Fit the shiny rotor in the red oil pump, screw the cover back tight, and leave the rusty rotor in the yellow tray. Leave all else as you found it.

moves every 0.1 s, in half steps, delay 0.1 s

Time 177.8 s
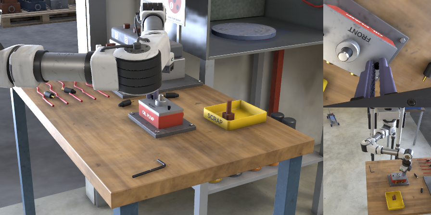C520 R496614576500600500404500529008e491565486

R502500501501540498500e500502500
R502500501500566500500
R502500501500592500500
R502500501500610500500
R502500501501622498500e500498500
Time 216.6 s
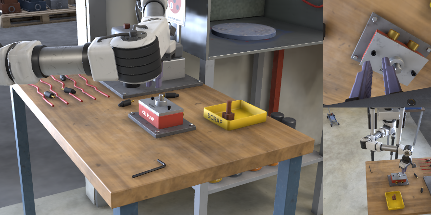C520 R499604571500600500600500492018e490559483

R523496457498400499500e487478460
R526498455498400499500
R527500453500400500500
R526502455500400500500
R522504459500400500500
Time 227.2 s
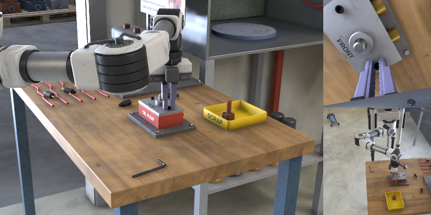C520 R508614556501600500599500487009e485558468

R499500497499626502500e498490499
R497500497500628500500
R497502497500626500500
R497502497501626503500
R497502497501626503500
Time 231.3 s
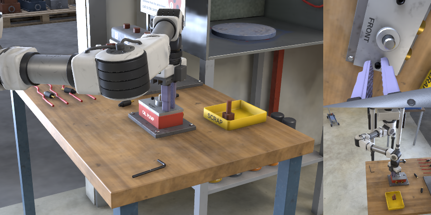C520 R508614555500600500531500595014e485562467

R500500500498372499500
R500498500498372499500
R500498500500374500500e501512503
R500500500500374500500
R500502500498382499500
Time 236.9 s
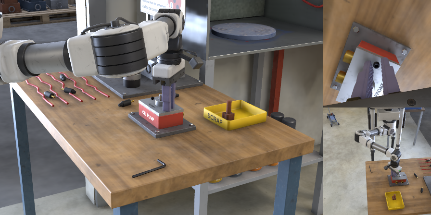C520 R508614555500600499482499402015e484552468

R500500500500372500500e503526497
R500500500500374500500
R500500500500374500500
R501500498498374499500
R500500500498374499500
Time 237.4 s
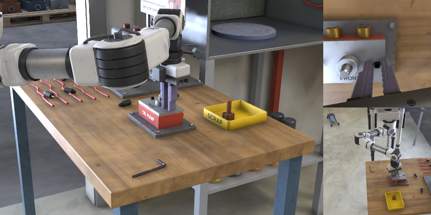C520 R508614555500600500581500441015e485557468

R499500502500374500500
R500500500500374500500
R501500498500374500500
R500500500498372499500
R500500500498372499500
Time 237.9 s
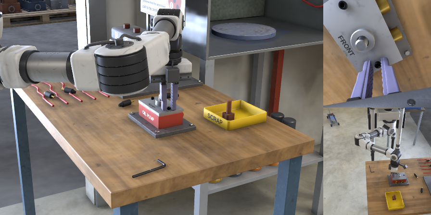C520 R508614555500600500583500556015e485560468

R500500500500374500500e501516498
R500500500500374500500
R500500500498374499500
R500498500498374499500
R500498500498374499500
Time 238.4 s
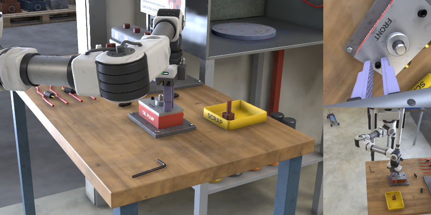C520 R507614555500600500498500600015e485563468

R500500500500374500500
R500500500498374499500e502514505
R500500500498382499500
R500500500500422500500
R500498500500468500500
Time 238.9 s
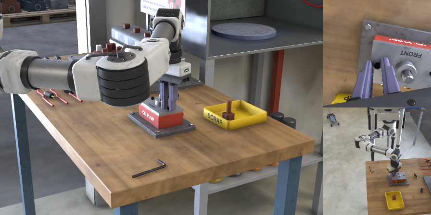C520 R508614555500600500411500546015e485565468

R500500500
hold
R500502500500500500485
R500500500500502500500
R500500500500506500500
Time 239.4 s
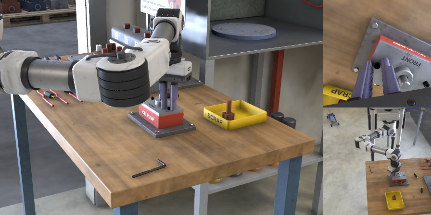C520 R508614555500600500409500541015e485565468

R500500500500514500500
R500500500500524500500
R500500500500548500500
R500500500502574501500
R500500500502600501500
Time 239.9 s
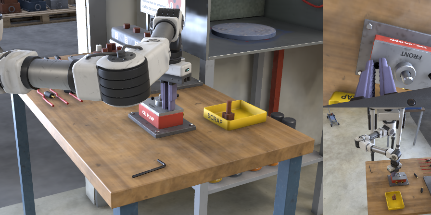C520 R508614555500600500428500569008e485564468

R500500500502616501500
R500500500500626500500
R500500500502626501500
R501500498502626501500e499498497
R501500498502626501500
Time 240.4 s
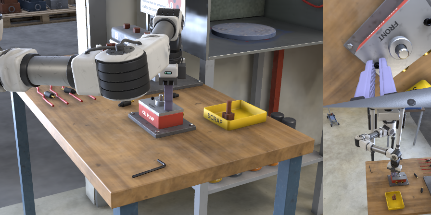C520 R507614556500600500536500593008e485562468

R501500498500628500500
R501500498500626500500
R501500498500626500500
R499500497500626500500
R499502497500626500500
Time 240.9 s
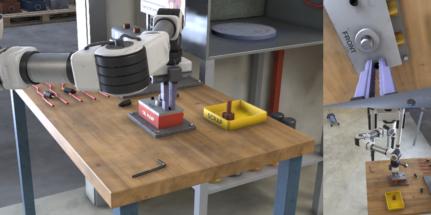C520 R508614556500600500598500519008e485559468

R499502497502626501500
R499502497501626503500
R497502497499626502500
R497502497499626502500
R497502497499626502500
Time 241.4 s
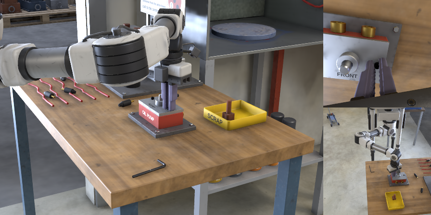C520 R508614556501600500561500421008e484554468

R496502498499626502500e497486501
R496502498499626502500
R496502498499626502500
R496502498501626503500
R496502498502626501500
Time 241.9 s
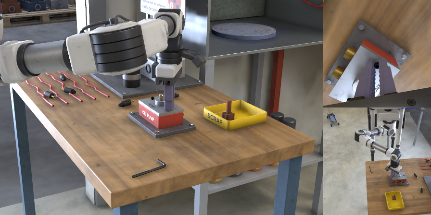C520 R508614555500600500446500416008e483549468

R496502500500626500500
R496502500499626502500e497478507
R497502501501618503500
R497502501501578503500
hold
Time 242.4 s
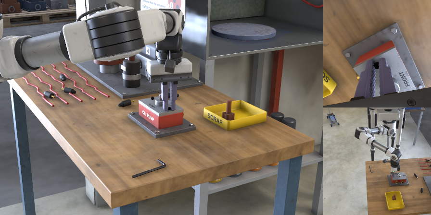C520 R508614555500600500400500490008e482543469

hold
R497502501500500500500
hold
hold
R500500500500500500500
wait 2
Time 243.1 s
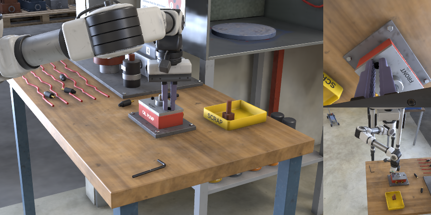C520 R508614555500600500400500492008e482542469

hold
R497500501500496500510
R497502501500492500507
R497502501500486500500
R497502501499476502500
R500500500500450500500
R500500500500424500500
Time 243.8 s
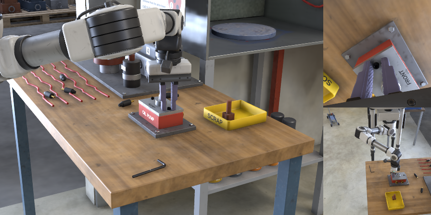C520 R508615555500600500404500472015e482544469

R500500500500400500500
R500500500500384500500
R500500500498376499500
R500498500498374499500
R500498500500374500500e505528498
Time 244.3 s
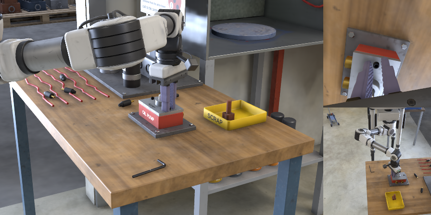C520 R507614555500600500472500404015e483549468

R503500499500374500500
R501502498500374500500
R500500500498374499500
R500500500498374499500
R500500500500374500500
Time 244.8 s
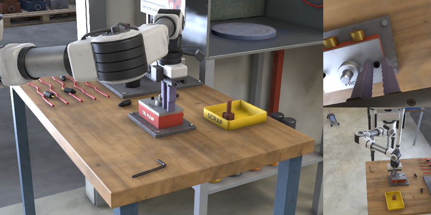C520 R508614555500600500565500424015e484555468

R500500500500374500500
R500500500500374500500
R500500500498374499500
R500500500498374499500
R500500500500374500500
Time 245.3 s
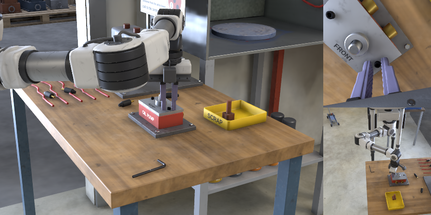C520 R508614555500600500593500536015e485559468

R500498500500374500500e503524499
R500500500500374500500
R499500502498374499500
R500500500498374499500
R500500500498374499500
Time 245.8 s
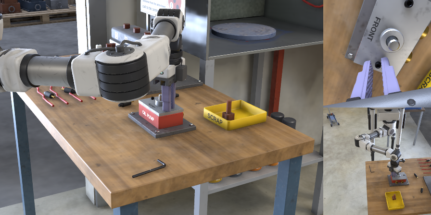C520 R508614555500600500509500600015e485563468

R500500500500374500500
R500500500500374500500
R500500500498374499500
R500500500498382499500
R500500500498422499500
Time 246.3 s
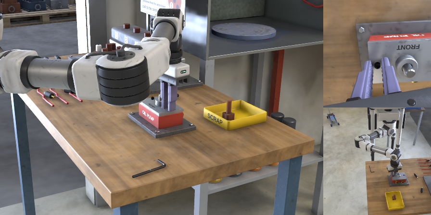C520 R507614555500600500421500562015e485565468

hold
hold
hold
R500500500500502500485
R500500500500504500500
R500500500502512501500
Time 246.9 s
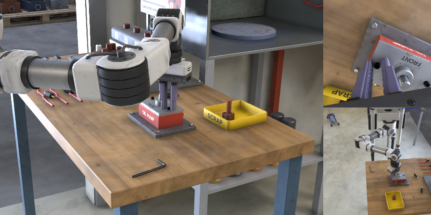C520 R508614555500600500409500543015e485565468

R500500500502524501500
R500500500500550500500
R500500500500576500500e501502503
R500500500500596500500
R500500500502608501500
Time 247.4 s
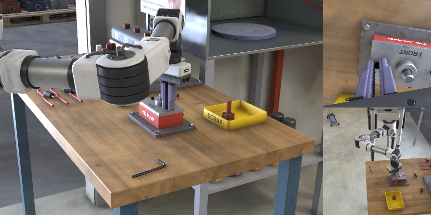C520 R507614555500600500435500576009e485565468

R500500500502614501500
R500500500502616501500
R501500498500618500500
R501500498500618500500
R501500498502616501500
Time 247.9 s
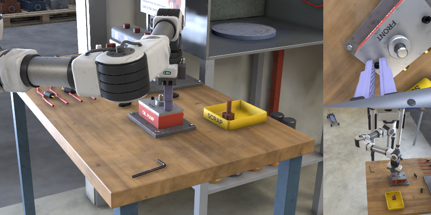C520 R507614556500600500539500592009e485562468

R501500498502616501500
R501500498500616500500
R499500497500616500500
R499500497500616500500e498490499
R500500496499616502500
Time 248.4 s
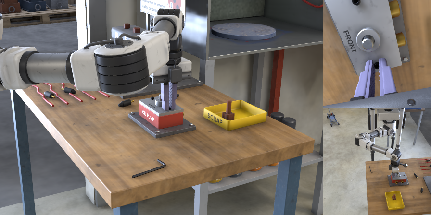C520 R508614556501600501599499514009e485558468

R499500497499616502500
R497500497499616502500
R497500497499616502500
R497500497499612502500e498488499
R497500497499586502500
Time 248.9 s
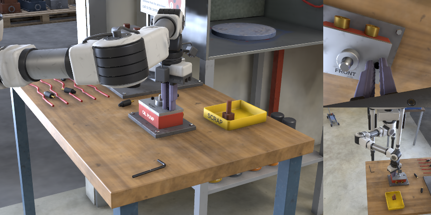C520 R508614556500600500564500423009e484555468

R497500497499558502500
R496500498499542502500
R496500498500538500500
R496500498500538500500
R496500498499542502500
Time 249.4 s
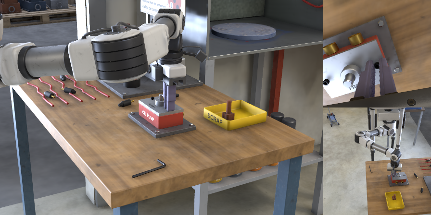C520 R508614556501600500527500404009e484553468

R496500498499568502500
R496500498501596503500
R496500498501612503500
R496500500501616503500e497484503
R496502500499616502500
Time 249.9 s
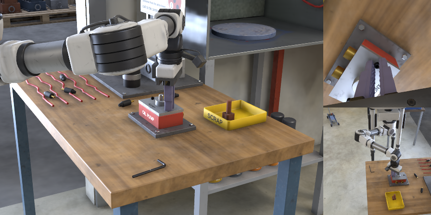C520 R508614555500600500448500415009e483549468

R496502500500616500500
R496502500502616501500
R500500500500476500500
hold
hold
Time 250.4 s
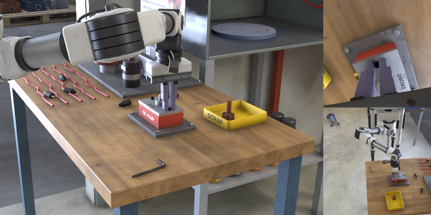C520 R508614556500600500422501437008e482546469

hold
hold
R501500498500500500510
R501500498500500500508
hold
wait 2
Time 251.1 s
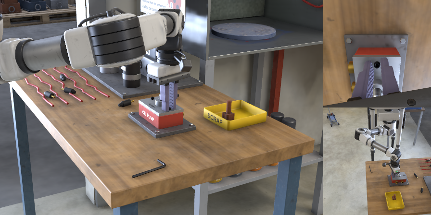C520 R508614555500600500425500434016e482547468

hold
R500494500
R500470500
R500448496500502500500
R497440477500504500500
R495450450
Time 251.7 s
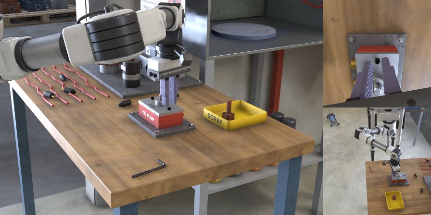C520 R508606554501600500424501435016e480542467

R493472421499504502500
R492490403e451500420
R491500394498504499500e445508415
R490500391498504499500
R490500391
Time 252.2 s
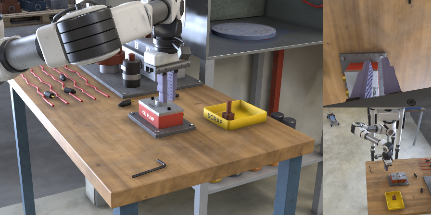C520 R506602530501600500422500437016e467542447

R489500393499504502500
R491506398
R491518409499504502500
R496544439500504500500
R498568469500504500500
